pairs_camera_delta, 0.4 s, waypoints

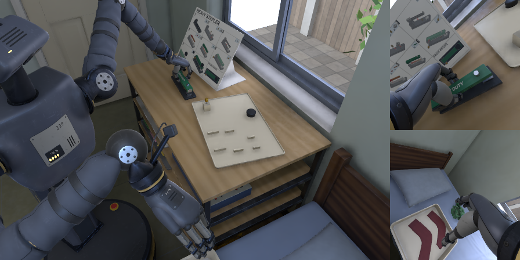R -19 205 615, 3 73 69, 84 36 -41, 96, tips 15 -12 123, 21 106 124, 4 106 125, -13 107 122, -28 104 102. L -60 -261 1479, 4 72 69, -92 29 -25, 28, tips 15 -24 124, 23 -66 125, 6 -66 125, -10 -43 56, -22 -41 51. Base. Camera 880, -3 -73 -69

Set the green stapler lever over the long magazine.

R: position x=+0 y=+0 z=+0 | L: position x=+0 y=+0 z=+0 grip=+9 thumb thumb_x=+0 thumb_y=+6 thumb_z=+0 index index_x=+0 index_y=-5 index_z=+0 middle middle_x=+0 middle_y=-5 middle_z=+0 ring ring_x=+0 ring_y=+0 ring_z=+0 little little_x=+1 little_y=+1 little_z=+1 | base forward=+0 left=+0 turn_left=+0.0
